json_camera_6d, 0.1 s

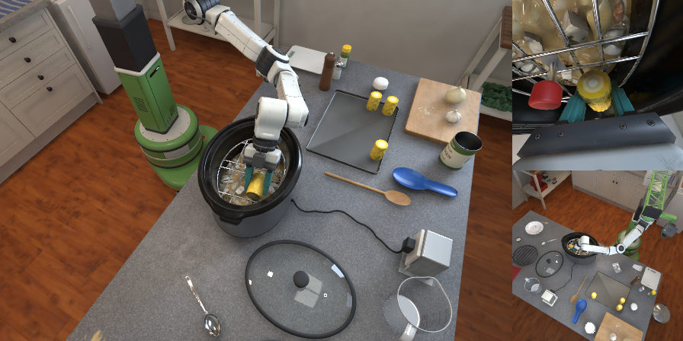R 2 50 858, -16 91 37, 95 25 -20, 46. Base. Camera 886, -3 -57 -82
{"arm": {"position": [0.002, 0.050, 0.858], "rotation": [0.275, -0.322, 0.906, 0.948, 0.249, -0.199], "gripper": 0.046}, "base": [0.000, 0.000, 0.000]}

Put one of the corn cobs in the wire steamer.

{"arm": {"position": [0.002, 0.052, 0.862], "rotation": [0.276, -0.318, 0.907, 0.948, 0.246, -0.202], "gripper": 0.057}, "base": [0.000, 0.000, 0.000]}
